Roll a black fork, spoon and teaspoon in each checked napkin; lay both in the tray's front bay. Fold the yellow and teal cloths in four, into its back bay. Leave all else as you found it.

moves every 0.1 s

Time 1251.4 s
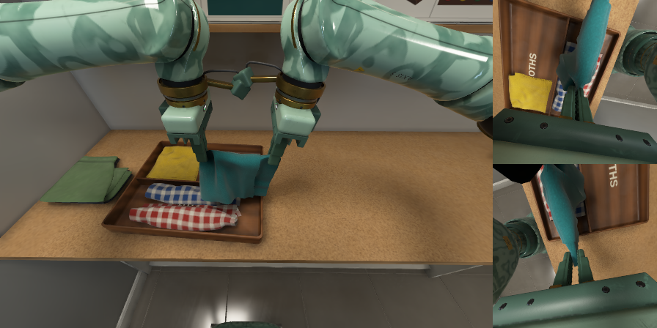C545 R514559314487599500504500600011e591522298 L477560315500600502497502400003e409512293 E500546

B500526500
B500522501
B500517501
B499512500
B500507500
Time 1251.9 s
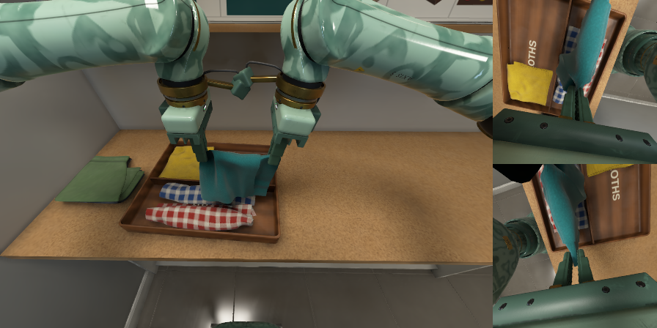C545 R514559314487599500504500600011e591521298 L477560315500600502497502400003e409512293 E500546

hold
hold
hold
hold
hold
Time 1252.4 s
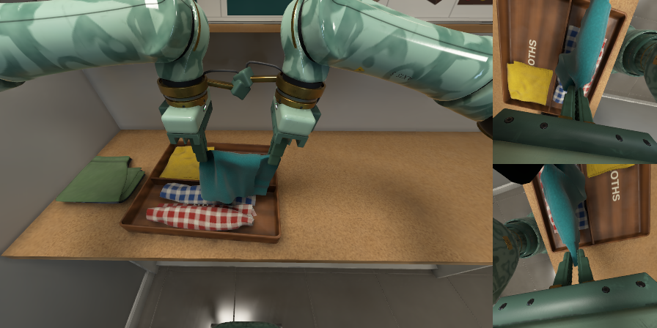C545 R514559314487599500504500600011e591522298 L477560315499600502497502400003e408512293 E500546

hold
hold
hold
hold
hold
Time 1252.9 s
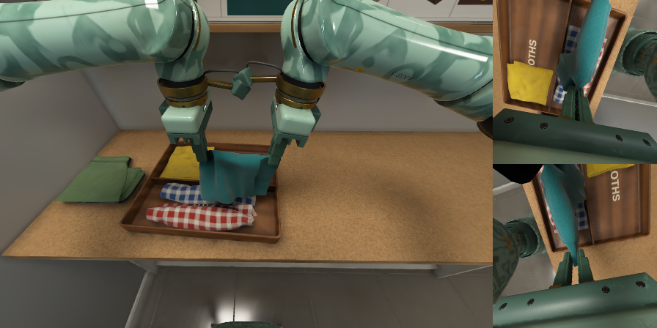C545 R514559314487599500504500600011e591522298 L477560315499600502497502400003e408512293 E500546

hold
hold
hold
hold
hold
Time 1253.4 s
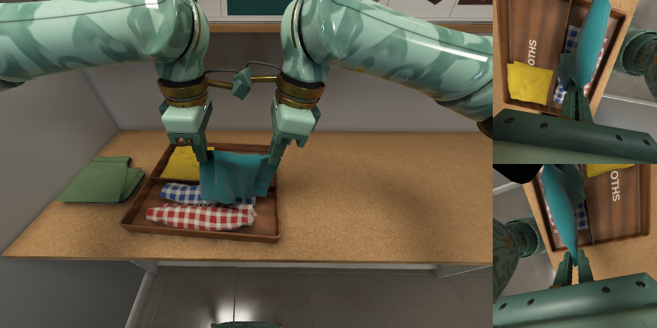C545 R514559314487599500504500600011e591522298 L477560315499600502497502400003e408512293 E500546

hold
hold
hold
hold
hold
R501504498 L500504499
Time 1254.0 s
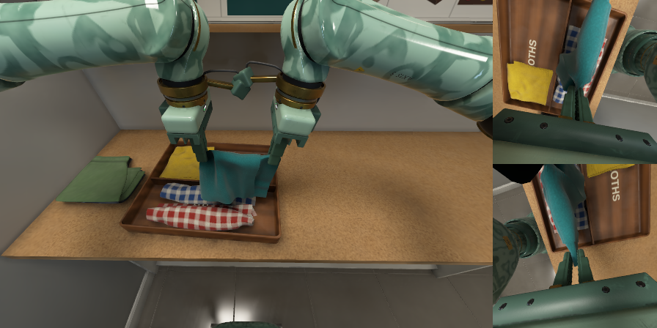C545 R514559314487599500504500600011e591522298 L477560315499600502497502400003e408512293 E500546

R501508496500501500500 L501508498500501500500
R501511496 L501510498499502500500
R502512496500501500500 L500511498
R501513497500501500500 L500512499
R500513498 L500513499500501500500
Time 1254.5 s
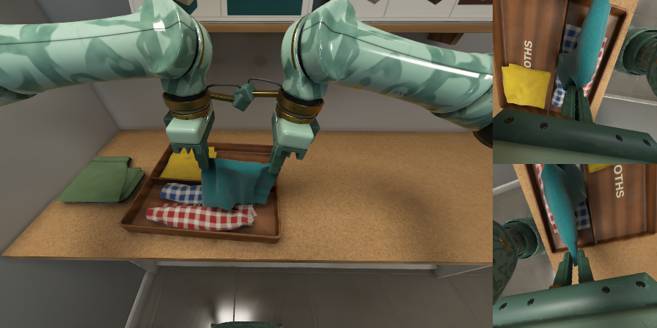C545 R515564312487599500505500600011e592525298 L477565314500600501495501400003e408515295 E500546

R500514500500501500500 L500514500
R500515500 L500514500
R500514501 L500514500
R501513502 L499513502
R501512505 L499512505
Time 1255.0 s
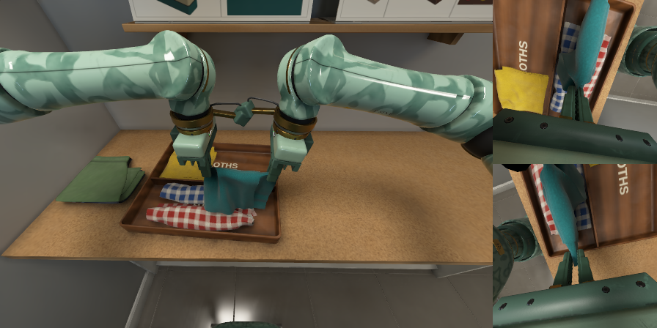C545 R515573313487599500506501600011e593530299 L477573315500600501494501400003e408520296 E500546

R500510509 L500510510
R500509514 L501510514
R500509516 L500509516
R500509516 L500509516
R500509515 L500509515
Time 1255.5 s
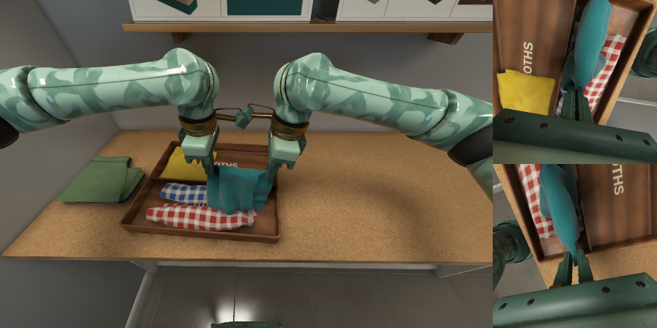C545 R515578319487599500506501600011e591535300 L477578321500600500494500400003e409525297 E500546

R501509515 L500509515
R501509515 L500508515
R500508516 L500508515
R500508516 L500509516
R500508516 L500509516
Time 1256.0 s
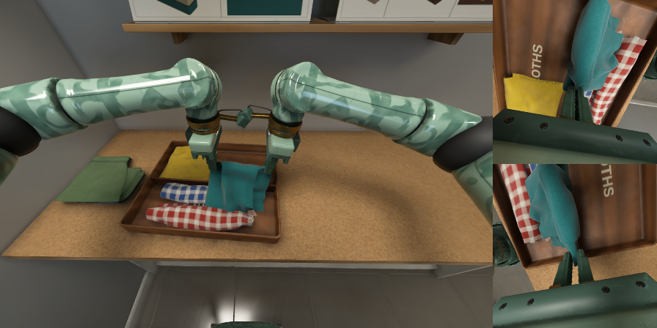C545 R515583327487599500506501600011e589539301 L477583329500600500494500400003e412530299 E500546

R501508516e495512501 L500508516
R501508516e494512501 L500508516
R500509516e493508502 L501508516
R500508516501500500500 L500508516
R500508516 L500508516
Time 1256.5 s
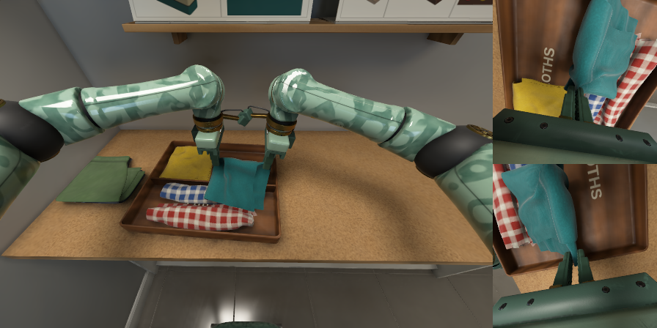C545 R515588337487599500506501600011e585544302 L477588339499600500494500400003e416534301 E500546

R500508516 L500508515
R500508516 L500508515
R500508516 L500508516
R500508515501500500500 L501508515501500500500
R501508515502500500500 L500508515502500500500
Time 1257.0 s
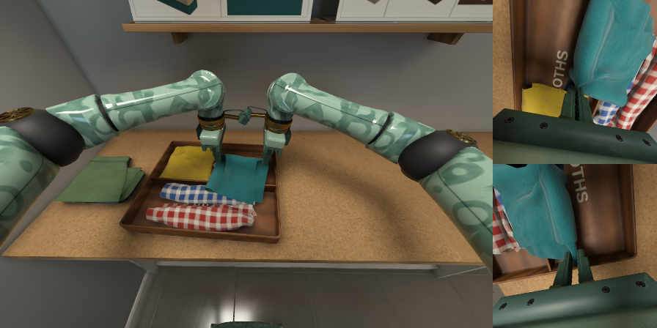C545 R515593345487599500506501600011e581547303 L478593347500600500494500400003e421538302 E500546

R501508514 L500508515
R500508514 L500508514
R500509514501501500500 L500508513501499500500
R500508514 L500508513502500500500
R500508513502500500500 L500508513
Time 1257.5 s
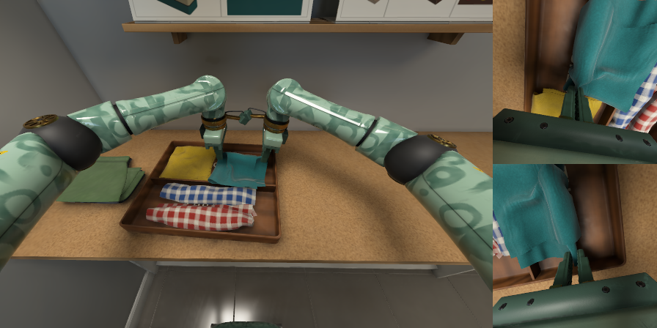C545 R515597352486599502506499600011e576549303 L477597354499600502494502400003e425541303 E500546

R501508512 L501508513502500500500
R500509512 L500508512
R500508511502500500500 L500508511
R500508511 L500508510501500500500
R501508510502500500500 L500508510502500500500
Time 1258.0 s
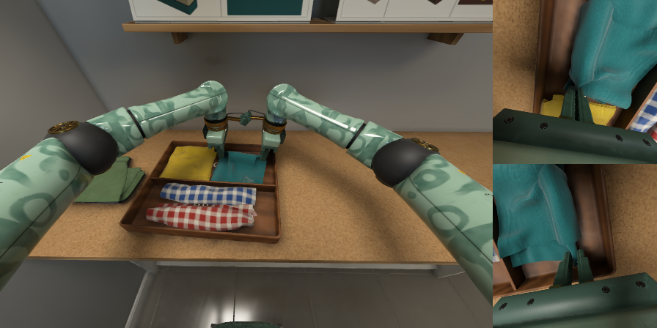C545 R515602359486599504506497600011e572552304 L478602361500600504494504400003e431544304 E500546

R501508509 L500507510
R500508508 L500508509
R500508507501500500500 L500508506501500500500
L500505503
R500501501
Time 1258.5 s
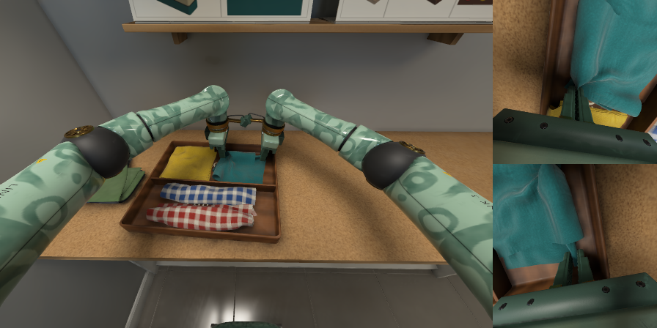C545 R515606363486599505506495600011e569554304 L478605365500600506494506400003e434546304 E500546

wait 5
R500499501
hold
hold
hold
R500500500 L500500500
hold
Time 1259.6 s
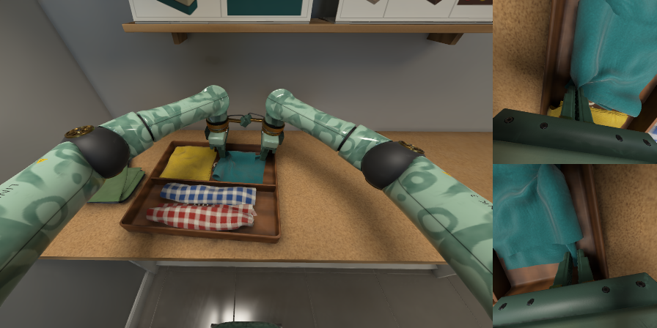C545 R515606364486599506506495600011e568553304 L478605365500600506494506400003e434546304 E500546

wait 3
L500500500
hold
hold
L500500499
R500499499500500500510 L500500499500500500513
R500499499500500500509
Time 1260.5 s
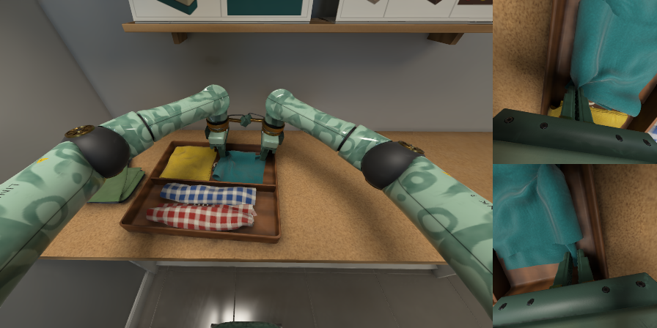C545 R515606364486599505506495600016e568553304 L478605365500600506494506400003e435546304 E500546

R500500500
hold
hold
R500499499
hold
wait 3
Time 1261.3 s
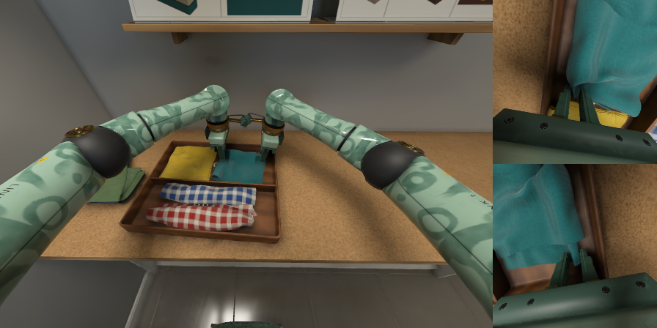C545 R515606364486599505506495600020e568553304 L478605365500600506494505400016e435546304 E500546

R500497504504501500500 L499498505504500500500
R500494508507501500500 L498497510508499500500
R500491509508500500500 L498492509508499500500
R500487507507500500500 L499488506507500500500
R500484504505500500500 L500484504
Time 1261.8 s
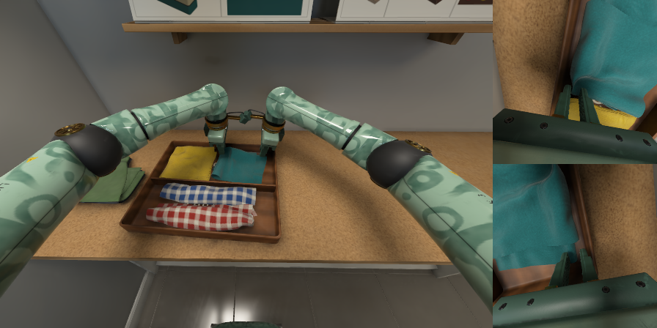C545 R515602367486598516506484599020e570553304 L477602369500599517494517402016e432545304 E500546

R500483501 L500483501502500500500
R500483499 L500483500
R500484498500500500503 L500485498501500500503
R500484494499500500500 L500486494499500500500
R500485490498500500500 L500486490498500500505
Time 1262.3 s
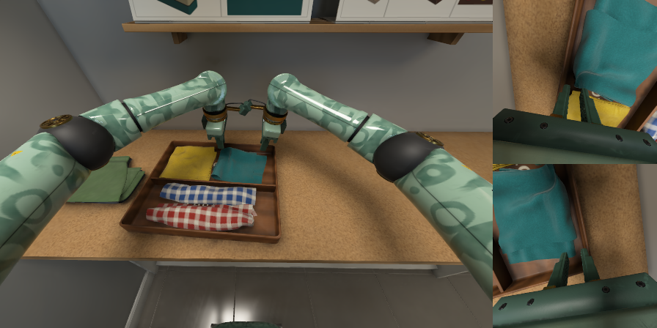C545 R515594366486598517506484599023e572549304 L477594368500599517495517402022e430541304 E500546

R500486485497500500500 L500487486497500500500
R500488482496500500500 L500489482496500500500
R499489481496500500500 L499489481496500500500
R499489482497500500505 L500490481497500500506
R500489483497500500500 L500491482497500500500
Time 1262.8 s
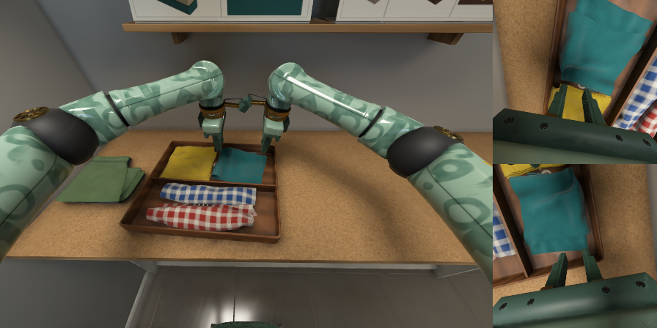C545 R515588358486598512507489599028e576545304 L477589360500599512495512401028e425538303 E500546

R500490483497500500503 L500491483497500500503
R500492484497500500500 L500491485497500500500
R499492484497500500503 L499492485497500500500
R500492484497499500500 L500493485497500500500
R500493485 L500493485498500500505
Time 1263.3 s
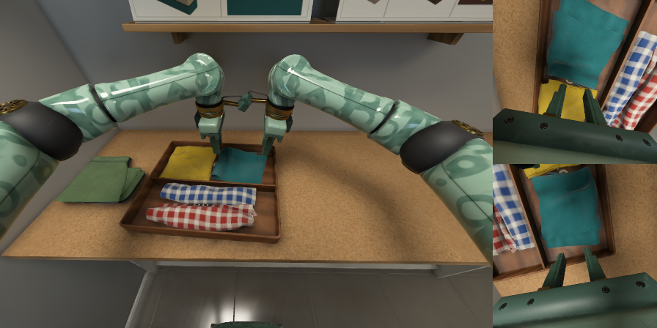C545 R515584349486599507506494600034e580542303 L477584352500600507495507400036e421535303 E500546

R500495486498500500500 L500494486498500500500
R500495487497500500500 L499495487498500500500
R500497492 L499497492
R500498497499500500503 L500499497499500500500
hold
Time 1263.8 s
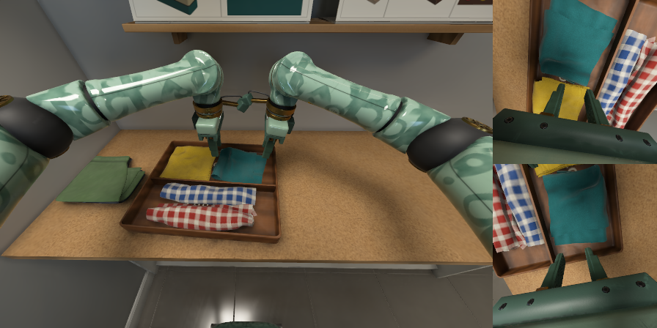C545 R515582345486599504506497600037e582541303 L477583348500600505495505400036e419533302 E500546

hold
L500499499
hold
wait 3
R503494492500500498506 L497493492500500500507
R507488484500500496515 L494487484500500500515
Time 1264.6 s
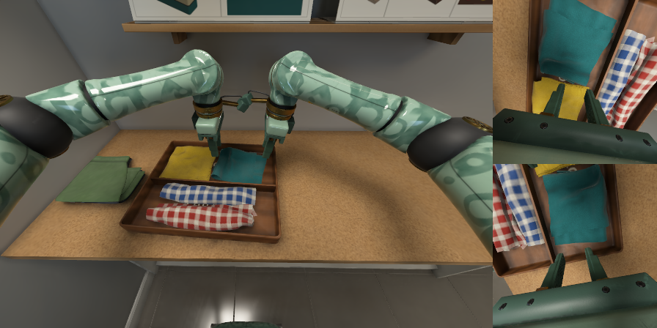C545 R515582344487599504506497600043e582540303 L477582346500600505495505400043e418532301 E500546

R509483478500499496500 L492482478
R511483477500499495510 L491482477499500500510
R513483477500499495500 L491481476499499500500
R514481475499499494510 L490480475499499500511
R515480473499499494500 L490480473
